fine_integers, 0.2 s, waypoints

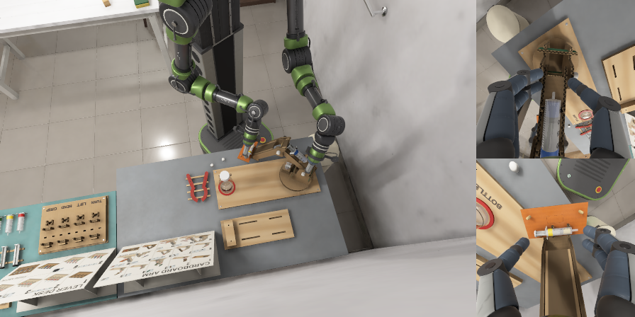R 349 -180 922, 2 2 -100, -43 90 1, 83, tips 0 -51 146, 12 50 147, -12 50 147. L 597 -64 1006, -1 1 -100, 43 -90 -1, 38, tips 0 28 146, 12 -27 146, -12 -27 147. Base. Camera 721 -547 2096, -29 23 -93, 64 77 -1
34870,-17990,92204,-6799,30401,224,8343,0,-5069,14560,1152,4987,14662,-1151,4982,14656,59651,-6378,100648,-30585,-6904,69,3809,0,2796,14581,1152,-2714,14644,-1151,-2732,14688,0,0,0

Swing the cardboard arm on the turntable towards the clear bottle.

30994,-16744,91946,-5860,30671,1637,8410,0,-5158,14533,1151,5026,14660,-1152,5042,14653,59909,-4929,102855,-30547,-7036,87,3895,0,2786,14595,1151,-2751,14652,-1152,-2761,14640,7,9,5
